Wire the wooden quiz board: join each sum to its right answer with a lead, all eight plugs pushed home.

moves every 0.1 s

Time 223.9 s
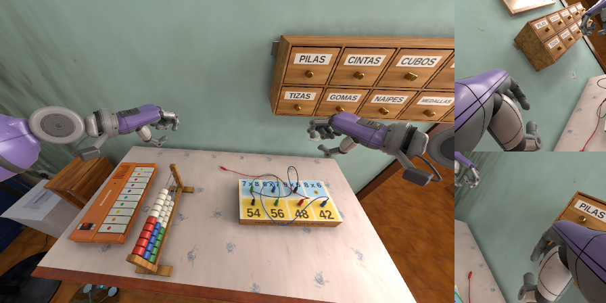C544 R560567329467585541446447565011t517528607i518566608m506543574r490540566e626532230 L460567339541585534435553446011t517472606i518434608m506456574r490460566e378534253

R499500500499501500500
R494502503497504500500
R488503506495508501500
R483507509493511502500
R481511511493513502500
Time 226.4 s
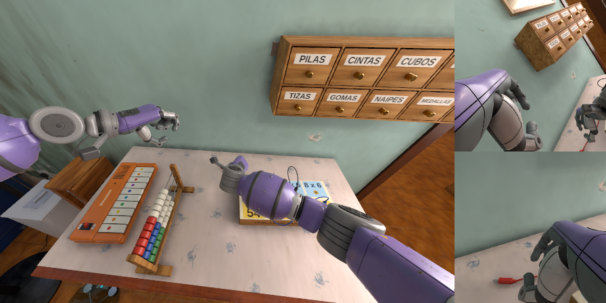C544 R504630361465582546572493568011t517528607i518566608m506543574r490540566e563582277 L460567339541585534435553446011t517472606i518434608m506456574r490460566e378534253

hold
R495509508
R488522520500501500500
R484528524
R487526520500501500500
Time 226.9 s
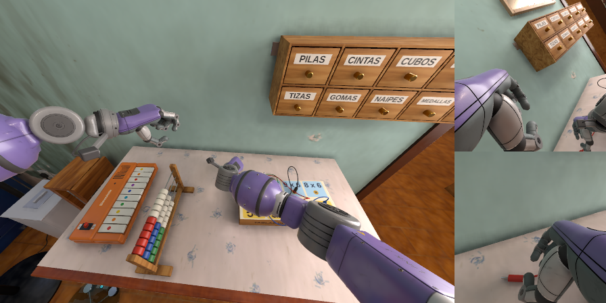C544 R500639368465582546573493568011t517528607i518566608m506543574r490540566e552582279 L460567339541585534435553446011t517472606i518434608m506456574r490460566e378534253

R492520513500501500500e471494506
R495516507500502500500e478492506
R497512505e483494504
R498510503e487497501
R499508501
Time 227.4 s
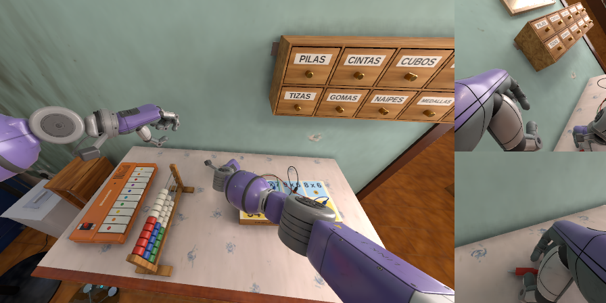C544 R497646372466582547574493566011t517528607i518566608m506543574r490540566e541580281 L460567339541585534435553446011t517472606i518434608m506456574r490460566e378534253

R499507500
R500506500
R500504500
hold
hold
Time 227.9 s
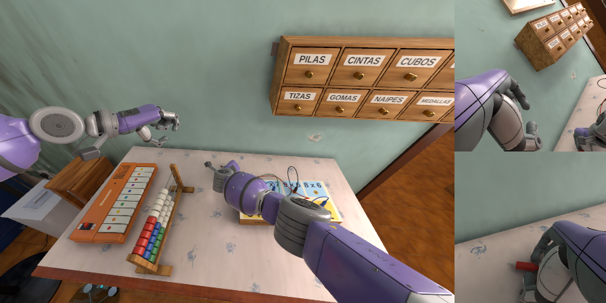C544 R497648372466582547574493566011t518529606i518566608m506543574r490540566e538580280 L460567339541585534435553446011t517472606i518434608m506456574r490460566e378534253

R500502500r500500501
hold
Rt500502500i500497500
Rt500504500i500495500
Ri500495500
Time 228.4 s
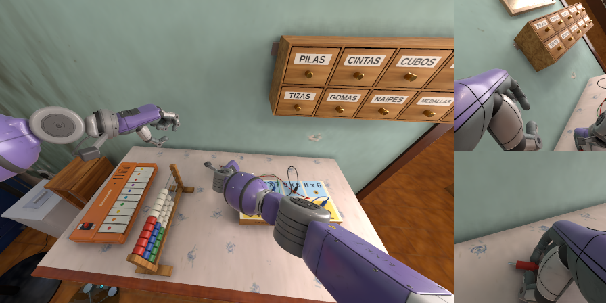C544 R497648372466582547574493566007t518531606i518562608m506543574r490540566e538580280 L460567339541585534435553446011t517472606i518434608m506456574r490460566e378534253

Rt500503501i501495500
Rt499502501i500495500
Rt499502500i500495500
Rt499502500i500499500
Rt500504498i501495497r500500499
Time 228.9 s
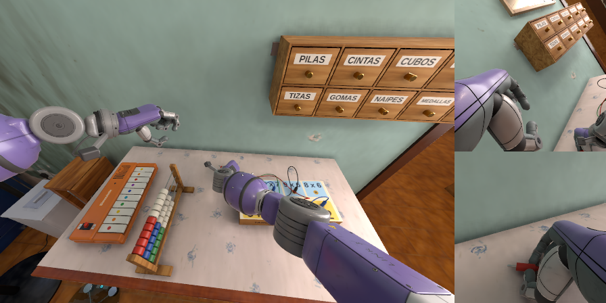C544 R497648372466582547574493566002t518534606i518558608m506543574r490540566e538580280 L460567339541585534435553446011t517472606i518434608m506456574r490460566e378534253

Rt501514493i503486491m500500497r500500497
Rt503521486i505479485
Rt503523485i505478485m500500497r500500497
R500498500m500500497r500500497
R500494499m500500497
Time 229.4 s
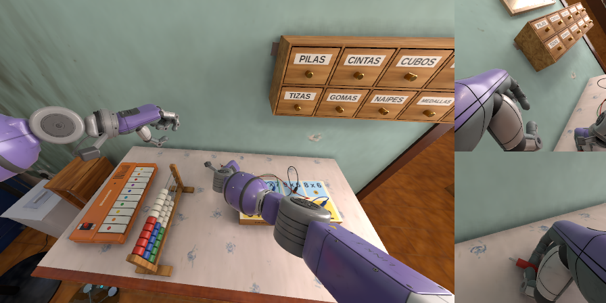C544 R497648372466582546574493566000t519536606i519556607m506543570r490540562e538580280 L460567339541585534435553446011t517472606i518434608m506456574r490460566e378534253

R500488500t502521486i505479485m500500497r500500497
R500484500t501517489i504483488m500500497r500501497e514496505
R500480500t500513493i503486492m500500497e516494507
R500478500t500511494i503488493m500500497r500501497
R500477500m500500497
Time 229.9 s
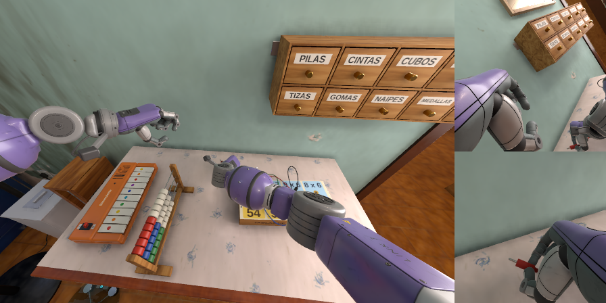C544 R497638371466582547574493566000t519536606i518556608m507543565r490541558e545578282 L460567339541585534435553446011t517472606i518434608m506456574r490460566e378534253

R500478501m500501498r500501498
R500487500
R500496500
Rm500501499r500501499
hold
hold
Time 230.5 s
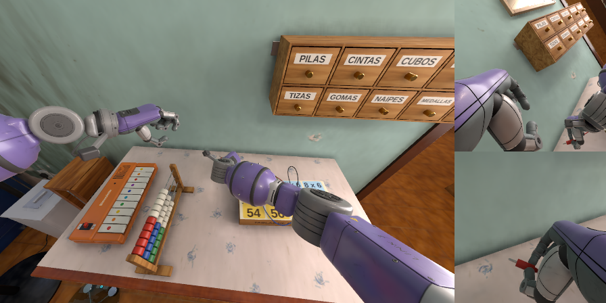C544 R497633372466582547574493566000t519535606i519556608m507545562r490543555e548577284 L460567339541585534435553446011t517472606i518434608m506456574r490460566e378534253

hold
hold
R511488497494495495500 L510488499502503505500
R524476493488490489500 L520476498505506510500
R535469490485486485500t500513493i503487492e544474511 L530468498508507513500
R541472486484484482500t500515491i503485490e544471510 L536469498509508514500
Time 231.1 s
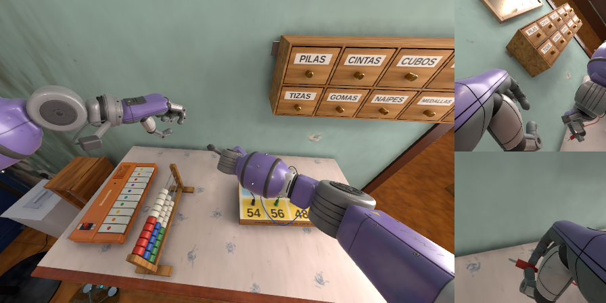C544 R506626369473591532565493575000t519535606i519556608m507545562r490543555e560571286 L467559338533587537426548454011t517472606i518434608m506456574r490460566e380534259

R548474483483482479500t501517489i504483488e544469506 L541471497511510515500
R553477480483481476500t501520487i504481486e542470502 L544476496513512516500
R557478479484480474500t502522485i505479484e540470499 L548484495516513515500
R559482477486479472500t502524483i505478482e539472495 L551493495517514514500
R561486475488478470500e538474491 L552503495519515513500
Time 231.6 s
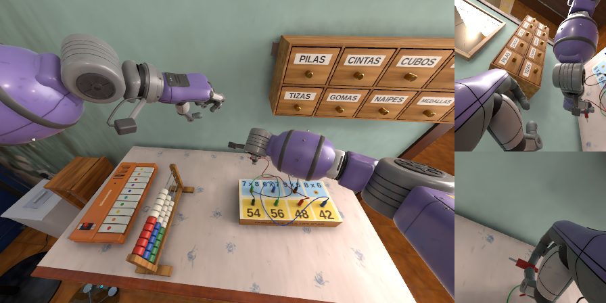C544 R531615359505600504537494593000t519536606i519556608m507545562r490543555e581556287 L488549337520584551409535479011t517472606i518434608m506456574r490460566e392532280

R561490474490478469500e537477487 L551513495520515512500
R563494473493479468500e537481483 L551525494522516510500
R561499473496479468500e535485479 L550533494523517508500
R558504473499479469500e533490475 L547543495523518507500
R554508475501480471500e530494473 L544549496522518505500
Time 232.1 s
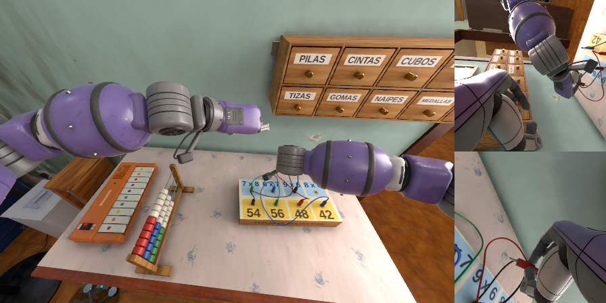C544 R568612344561579508492496600000t519536606i519556608m507545562r490543555e600547277 L517561335525561575403515520011t517472606i518434608m506456574r490460566e409541294

R550514476503482472500t502521485i505479484e527500472 L539556496521517502500
R545518479504483475500t501518489i504482488r500501500e521504474 L534557497520516501500
R537524482505484478500t501514492i503485491m500500499r500501499e515509478 L528557498518515500500
R529526486506486482500t500510494i502488493e508512484 L521550499516513499500
R516519491504492489500 L511532499509508499500
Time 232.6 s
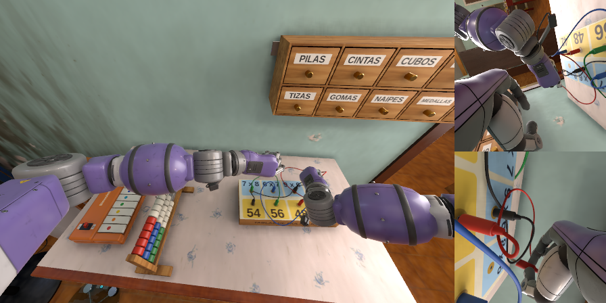C544 R590621334582546535461499592000t519536606i520556608m507545562r490544555e610550265 L535589334546534582413501549011t517472606i518434608m506456574r490460566e419562293

Rm500500501r500500501 L503511500
R500500500500500499500t500514493i499487492 L500501500500501500500
Rt501513493i498488493
L500500501500500500500
hold
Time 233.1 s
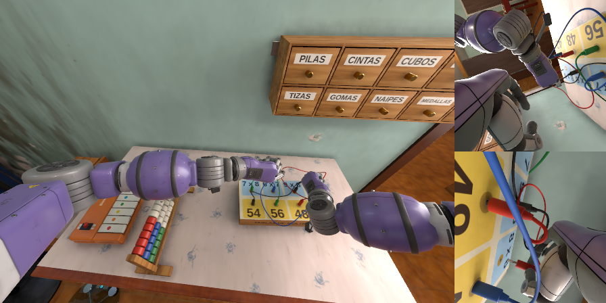C544 R592622334583542537459499591000t518535607i519555609m507545563r490544556e610551264 L536591334549532581414500551011t517472606i518434608m506456574r490460566e420564292

hold
hold
R502503498506500497500
R503506495511500495500
R502506495509500496500t501514492i502486491
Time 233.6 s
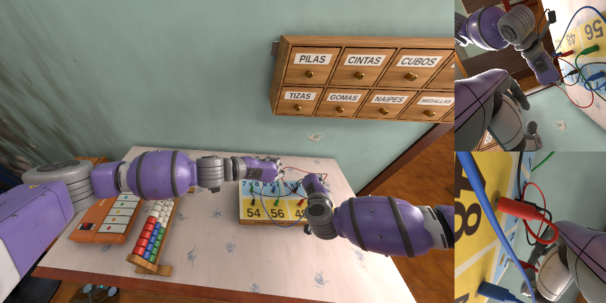C544 R592623333584538539459496591000t518535607i519555609m507545563r490544556e609554264 L536591334549532581414500551011t517472606i518434608m506456574r490460566e420564292

Rt501514493i502487492
Rt501513493
hold
hold
R501501501499507502500
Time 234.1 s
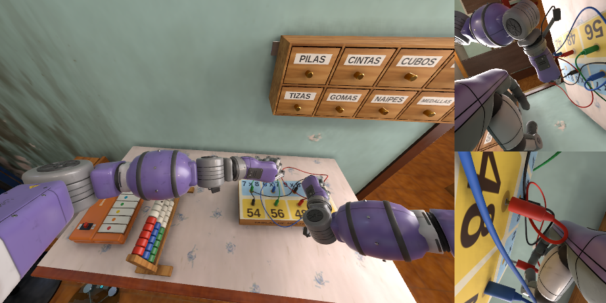C544 R593623333585534541459492591000t517535607i519555609m507545563r490544556e609555264 L536591334549532581414500551011t517472606i518434608m506456574r490460566e420564292

R502501501499512503500
R501501501499509503500
hold
R500500500500501500500
hold
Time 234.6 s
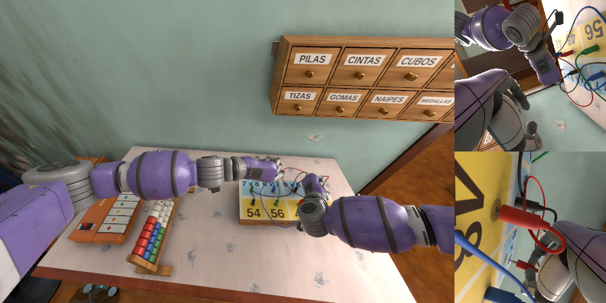C544 R593624333588538530471492595000t517535607i519555609m507545563r490544556e607557266 L536591334549532581414500551011t517472606i518434608m506456574r490460566e420564292

hold
hold
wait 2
R500501500
R501502500
R500503499
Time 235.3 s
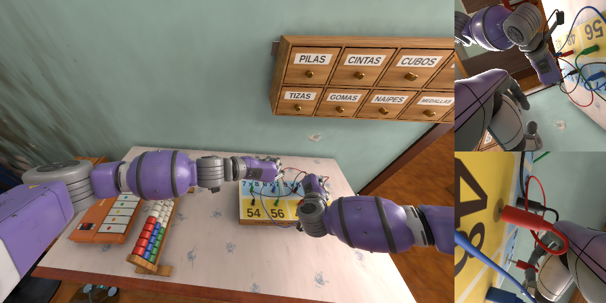C544 R593624333588537530471492595000t517535607i519555609m507545563r490544556e607557266 L536591334549532581414500551011t517472606i518434608m506456574r490460566e420564292

R500504499
R500504500
R500503500
hold
hold
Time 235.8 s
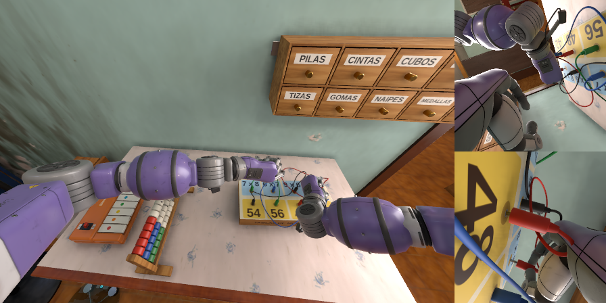C544 R593625332588537530471492595000t517535606i519555609m507545563r490544556e606558266 L536591334549532581414500551011t517472606i518434608m506456574r490460566e420564292

R499503500498500503500t502517491i503484490
R497505500497499505500t503519489i504482488
R496506499497499506500t503521487i504480486
R496507498497499506500t504523484i505478483 L500500500
R497506499497499505500t505525482i506476481
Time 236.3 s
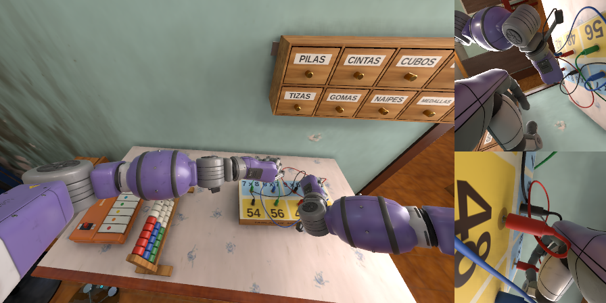C544 R592627332584546529471493595000t516536607i519555609m507545563r490544556e607557265 L536591334549532581414500551011t517472606i518434608m506456574r490460566e420564292

Rt505525482
hold
hold
R499502500500500500500t504523484i505478483m500500501r500499501
R500501500t503513493i503489491m500499505r500498504e499498503
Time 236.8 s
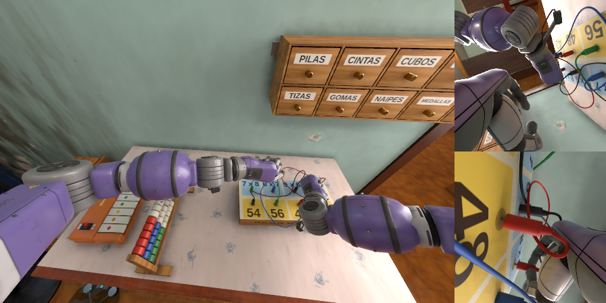C544 R592627332584547529471494595000t516536607i518555609m507545563r490543556e608556265 L536591334549532581414500551011t517472606i518434608m506456574r490460566e420564292

R500500500t502500498i500503497m500501507r500498506
R500500500499500502500t501494501i499508499m500499509r500497508
R501498500496499514500t501493501i499508499r500498507
R502495500493498527500t501493502i499506501
R502493500491497534500t501498499i500502500m500500502
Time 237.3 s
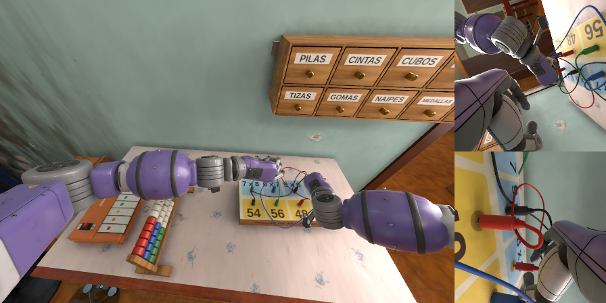C544 R592627332568568526471493595010t518529608i518564608m507544573r490540566e613551260 L536591334549532581414500551011t517472606i518434608m506456574r490460566e420564292

R502494499491497534500t500501499e522474472
R502494500492497532500i500499500e517477475
R502495500492497531500m499500501e513481478
R502496500492498529500
R502497500493498528500
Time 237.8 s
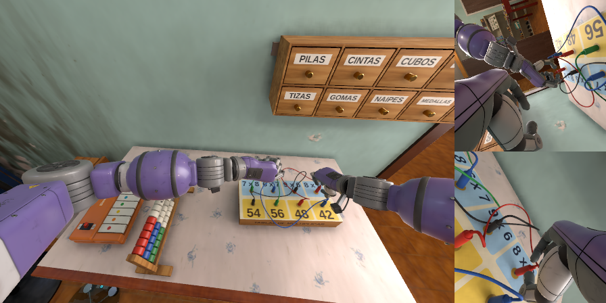C544 R590626331521597515470491595008t518530606i518564608m506544574r490540566e621541249 L536591334549532581414500551011t517472606i518434608m506456574r490460566e420564292

R502497501494498524500
R502497501495498520500
R502498502497499512500
R501499501499500505500
hold
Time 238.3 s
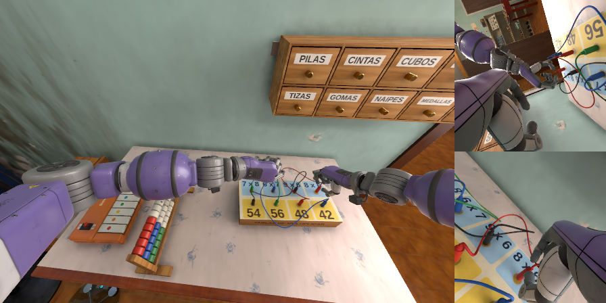C544 R590625332497599510471490595008t518530606i518564608m506544574r490540566e621535249 L536591334549532581414500551011t517472606i518434608m506456574r490460566e420564292

hold
Rm501500501
hold
hold
R500501500
hold
hold
Rm499500500
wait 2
R501501501m500500499
R501501502
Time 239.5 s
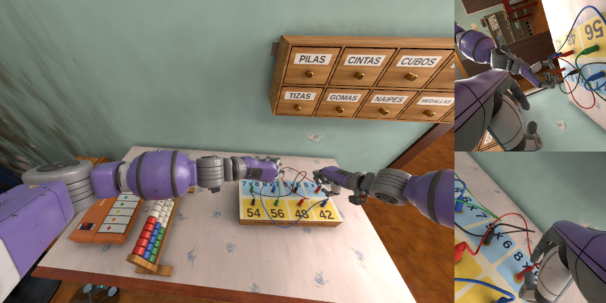C544 R590626332497599510471490595008t517530606i518564608m506544575r490540566e621535250 L536591334549532581414500551011t517472606i518434608m506456574r490460566e420564292

hold
hold
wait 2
Rt500505500i501495500
hold
Ri500495500
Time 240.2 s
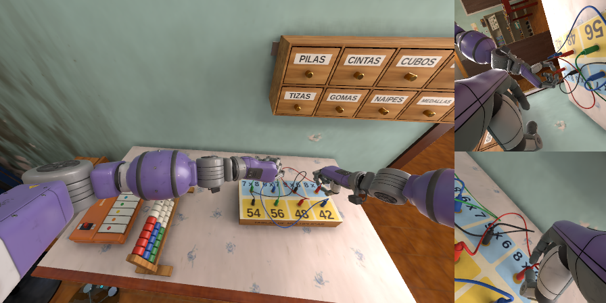C544 R590626332497599510471490595003t517534606i518560608m506543574r490540566e621535250 L536591334549532581414500551011t517472606i518434608m506456574r490460566e420564292

Ri500495500
Rt500501500i500495500
Rt500501500i501495500
Rt500502500i501495500
Rt500503500i501495499
